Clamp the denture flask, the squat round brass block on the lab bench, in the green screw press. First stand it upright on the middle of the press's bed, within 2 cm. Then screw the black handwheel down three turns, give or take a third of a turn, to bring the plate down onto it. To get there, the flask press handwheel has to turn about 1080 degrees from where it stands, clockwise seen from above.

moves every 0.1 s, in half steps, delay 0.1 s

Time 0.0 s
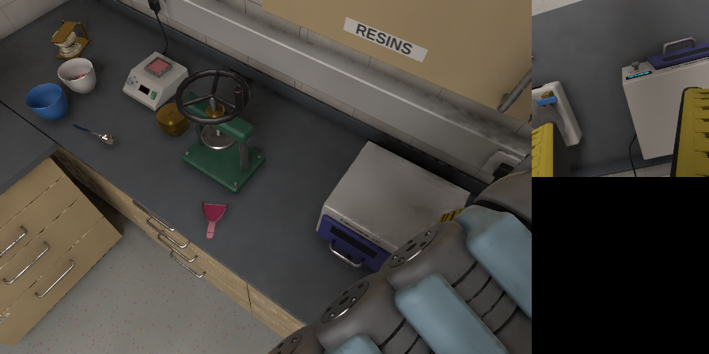C558 R583631300500600500418500557092e536569268

hold
B500502500
B500508500
B500515500
B500523500
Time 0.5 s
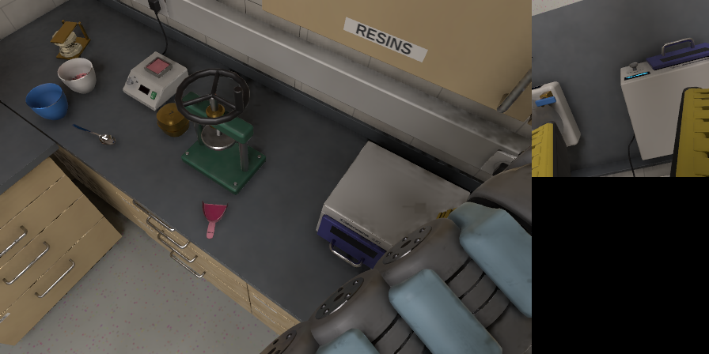C558 R580631302500600500418500558092e534569269

B500531500
B500538500
B500544500
B500550500
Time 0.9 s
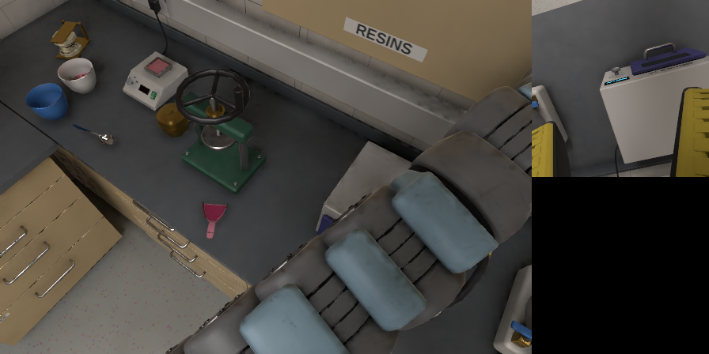C558 R567631311500600500418500558092e521569279

B500555500
B500560500
B500563500
B500566500
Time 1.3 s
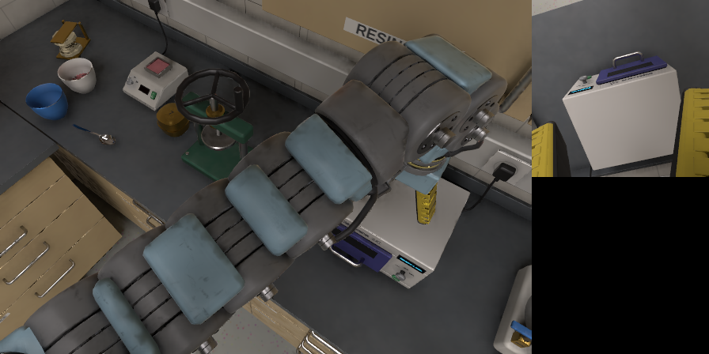C558 R546631326500600500418500558092e500569294

B500568500
B500570501
B500570501
B500570500
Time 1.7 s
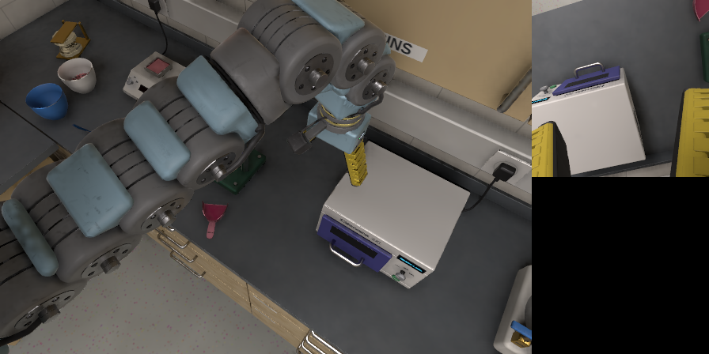C558 R521631344500600500418500557092e474569311

B500569500
B500566500
B500563500
B501560500
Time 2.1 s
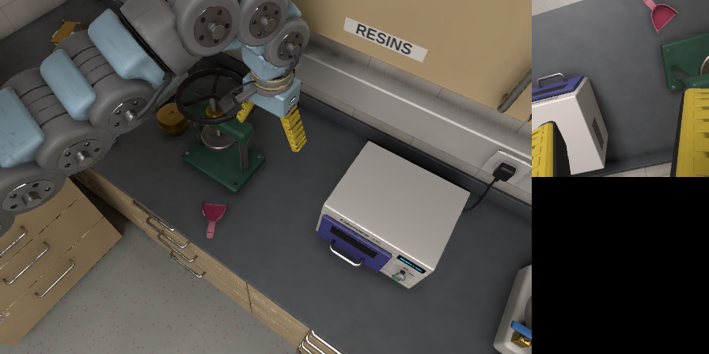C558 R497631361500600500418500557092e450569328

B501556500
B500551500
B499545500
B500538500
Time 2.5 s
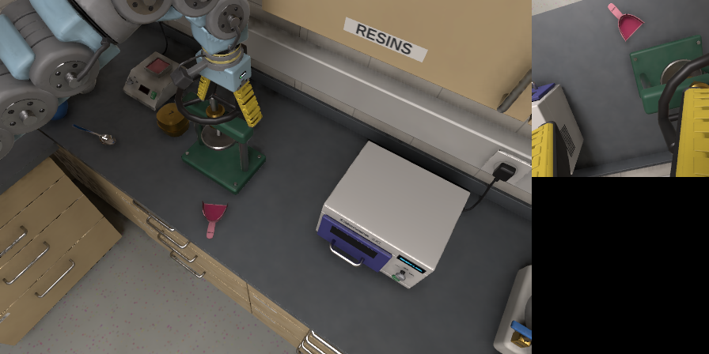C558 R478631374500600500418500557092e431569342

B501531500
B500524500
B500517500
B500509500
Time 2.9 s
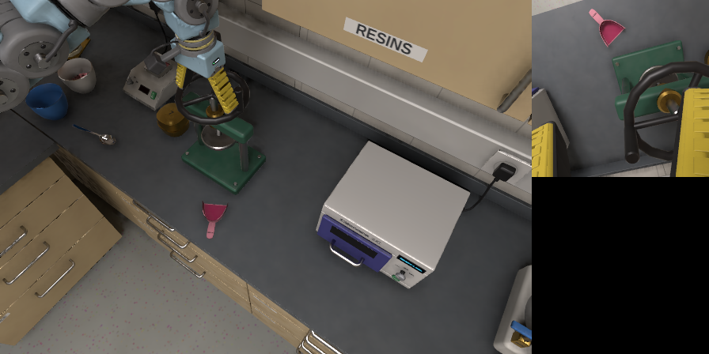C558 R469631381500600500418500557092e422569348

hold
hold
hold
hold
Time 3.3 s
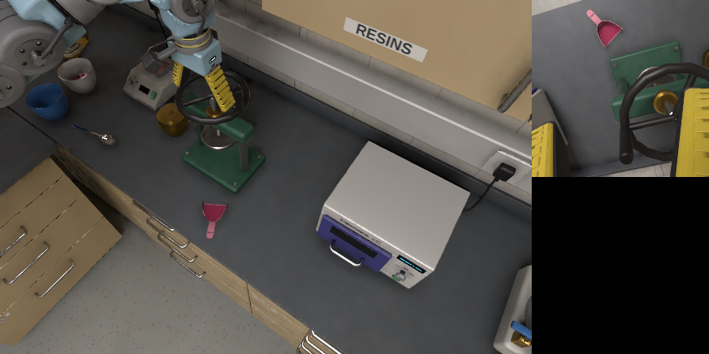C558 R468631381500600500418500557092e422569348

hold
R500508500e500508500
R500524500e500524500
R500540500e500538500
R500548500e500546500
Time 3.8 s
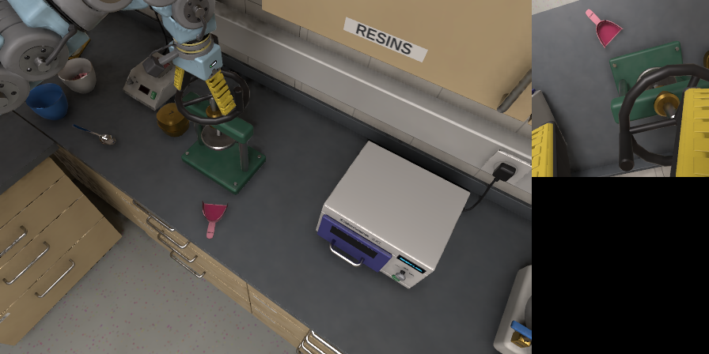C558 R468636381500600500418500557092e422574349

R500552500e498550499
R500550500e498548499
R500544500e500544500
R500532500e500538500
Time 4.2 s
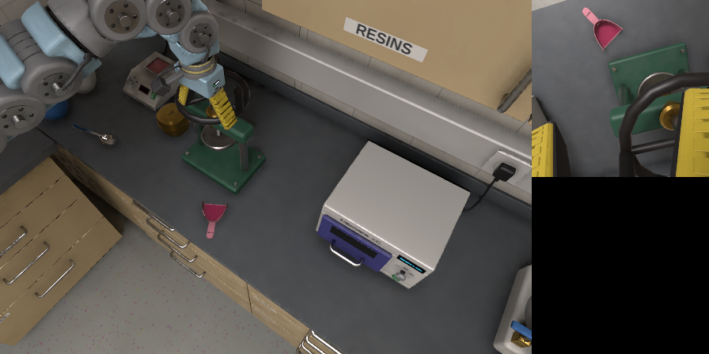C558 R468647381500600500418500557092e422585348

Re502522501
R500502500
hold
hold
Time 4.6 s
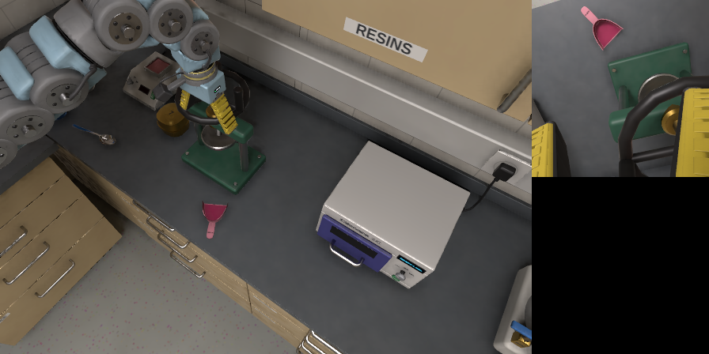C558 R468649381500600500418500557092e422587349

hold
R493490514500494493500
R481478531500488486500
R467466550500482478500
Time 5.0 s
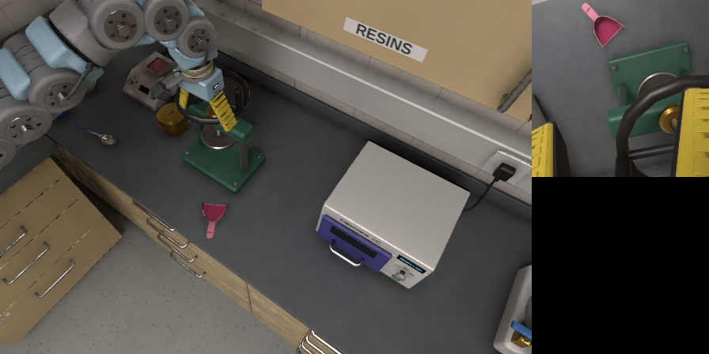C558 R466646384505600501416504554092e418588350

R461458563501476471500
R451450571501472467500
R443450572500470468500e403492530
R437454570499466470500e399476527
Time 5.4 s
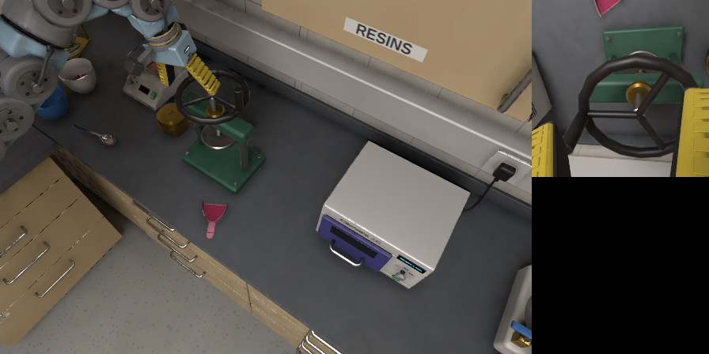C558 R456636398527596505410523537092e400589357

R429456570498460472500
R427466566494456474500
R422482567489450478500
R422504563479442481500e430506520
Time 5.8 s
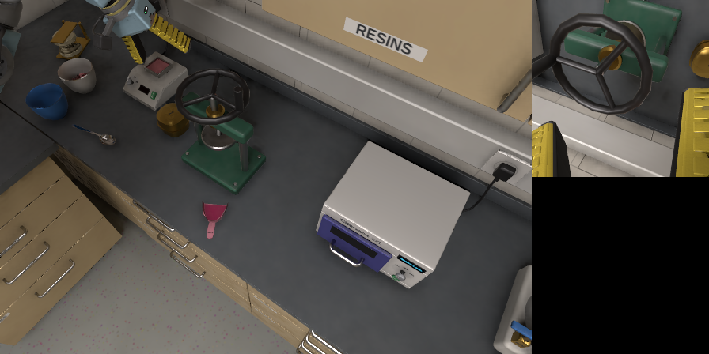C558 R440628413541590512409541504092e383591362

R430522556474438482500
R439540545470436487500
R453556536468438487500
R464566531466438486500
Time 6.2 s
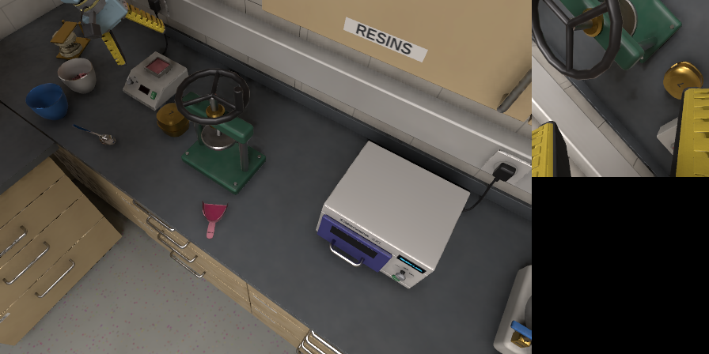C558 R427636423545588512424546454092e373594367

R471574528467438484500
R477580526468438483500
R479582527472436481500
R477584526474436477500
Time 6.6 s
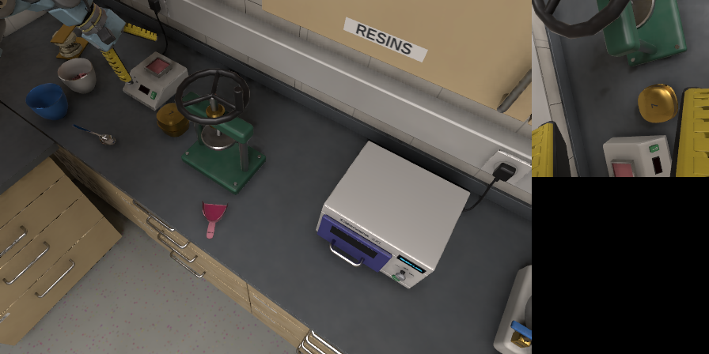C558 R421652430551585513461537415092e367604368

R476588527478436475500
R476590527482434477500e464520478
R479592527483432479500e470508477
R473604528482424477500
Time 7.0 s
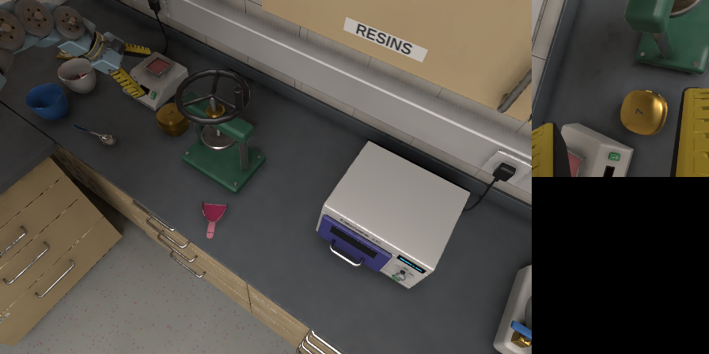C558 R417671436556578526510524404092e361613366

R480604518485426480500
R496594517487430484500e524526483
R502600511487430486500e544520486
R513598502489432488500
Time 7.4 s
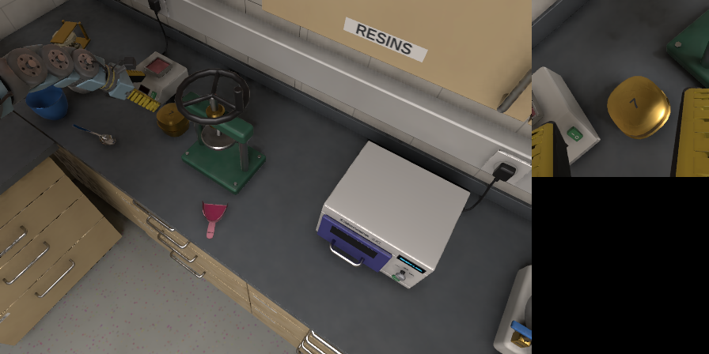C558 R415693440549575544560507421092e365620363

R520588499493438493500
R515568496495454497500
R513542495498468499500
R505522496499482502500
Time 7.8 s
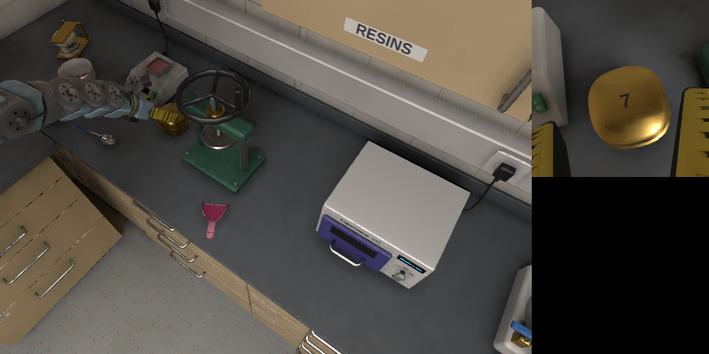C558 R418708440537575555584499446092e378623363

R505508496
hold
hold
hold
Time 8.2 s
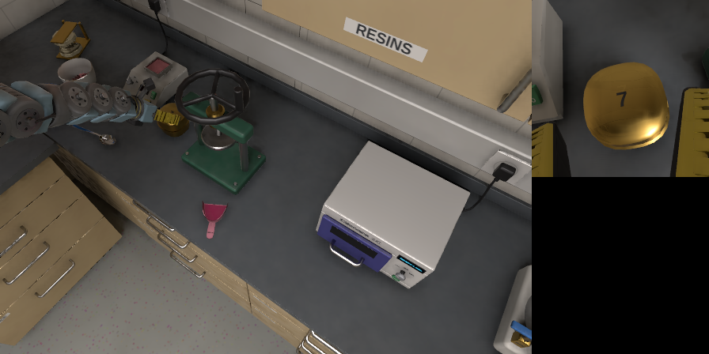C558 R419709439534575556585500448092e380623363

hold
R506514509
R514528519500502500500
R520538521500504500500
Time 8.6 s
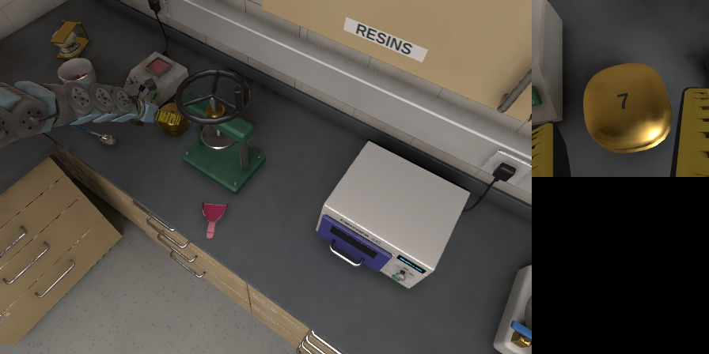C558 R421712442535576556585499447092e382626366

R518540523503504499500
R517536521
R513534514500502500500
R508516510
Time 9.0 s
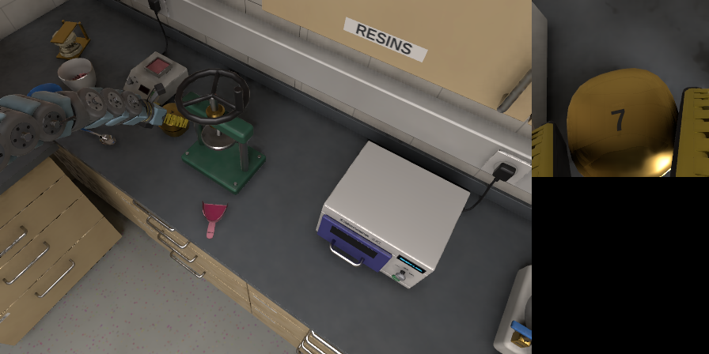C558 R424720446537575555584499445092e385636369

R501504506502500501500
hold
R499502502500500500490
R499502502500500500490
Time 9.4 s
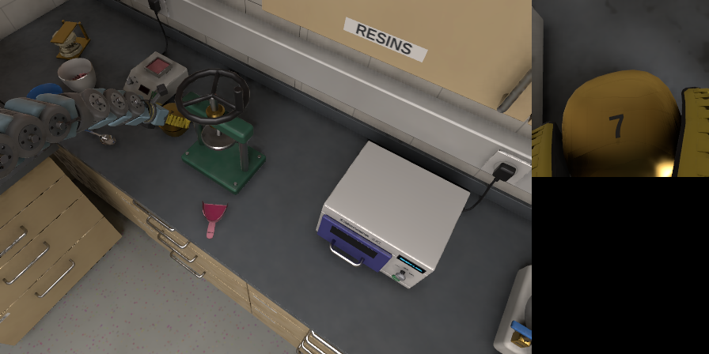C558 R424721446536575555584500445091e385636369

R499502502500500500490
hold
hold
hold
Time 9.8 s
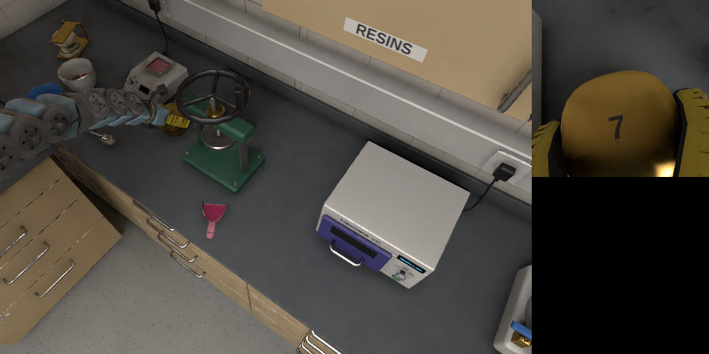C558 R424721446537575555584499445086e385637369

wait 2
Re496504495
hold
Re493510493
hold
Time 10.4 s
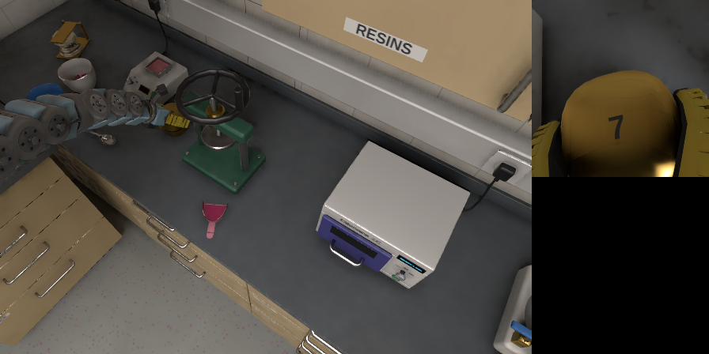C558 R424721446536575555584499445086e384638368

hold
Re495510494
hold
Re495510494
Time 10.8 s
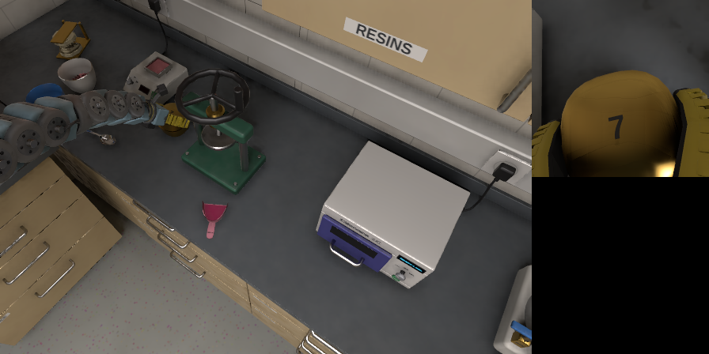C558 R424721446536575555584499445086e383639367

hold
R500500500e496510492
Re494516491
hold
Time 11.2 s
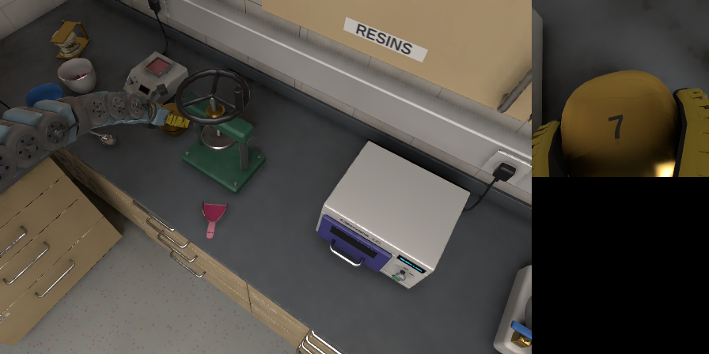C558 R424721446536575555584499445086e382642366

Re496514492
Re495520489
Re497518491
Re498518489
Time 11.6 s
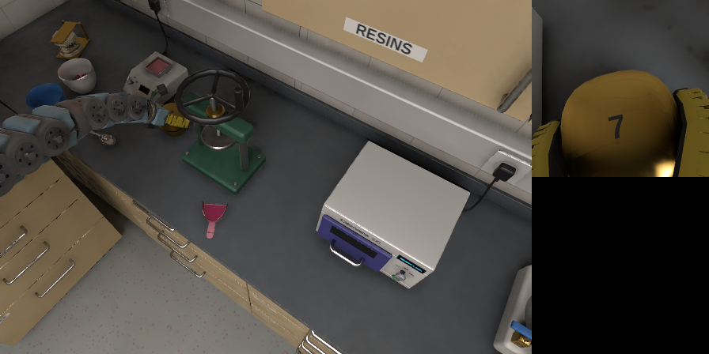C558 R424721446536576554584499445086e382645364

Re498522489
Re499524487
Re502526487
Re506530485
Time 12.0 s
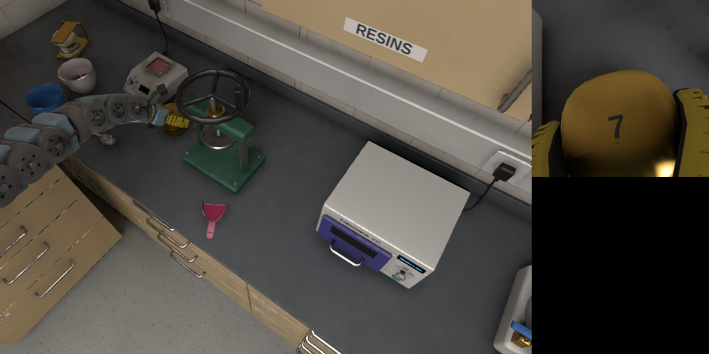C558 R424721446537576554583499445086e381650362

R501500503e509530484
Re510528485
Re512526486
Re515526489
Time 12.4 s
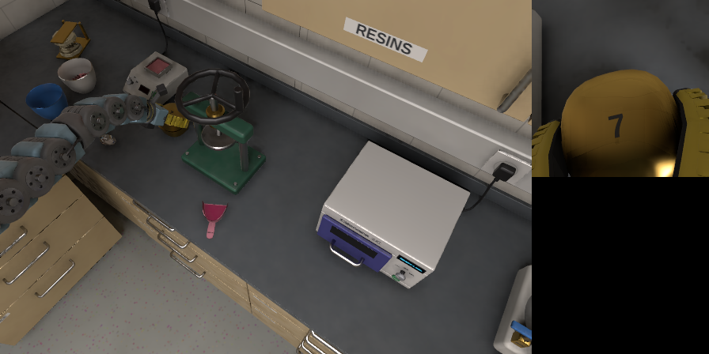C558 R424721446537575554583499445086e383657358

hold
Re512516494
hold
R502502497e514522487
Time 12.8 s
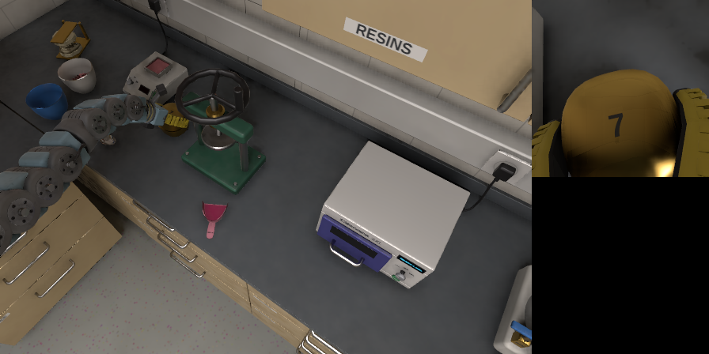C558 R424720446537575555584499445086e385660357

R495502482502500501500
R491504464
R484506450
R484508443500500500490
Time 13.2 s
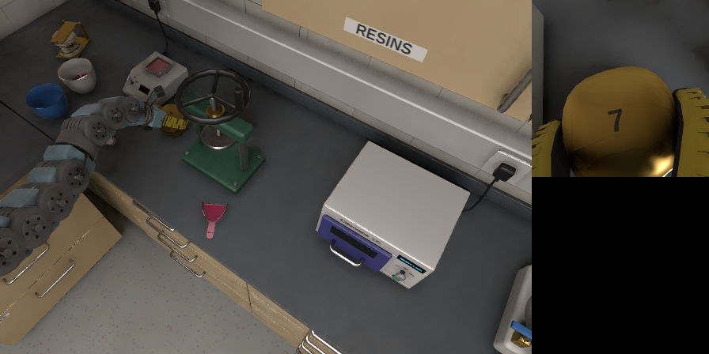C558 R422720441537575555584500445085e388670347

R483508440499500502460
R479508432499500502490
R477512431499500502490
R477512428499500502490e519528438
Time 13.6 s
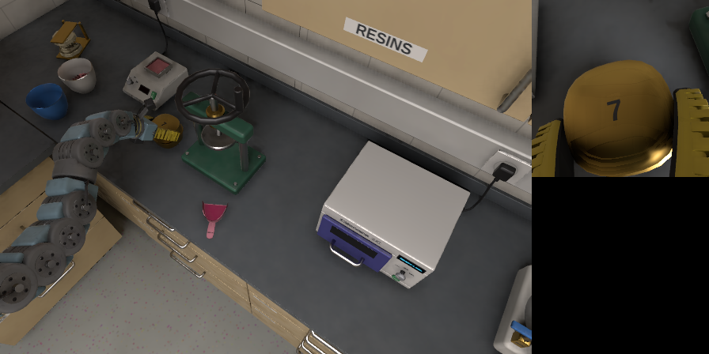C558 R417719428536574556584500445084e391679332

R480514428497502501490
R479516429497502501490
R479516429496500502490
R480518430496500502500
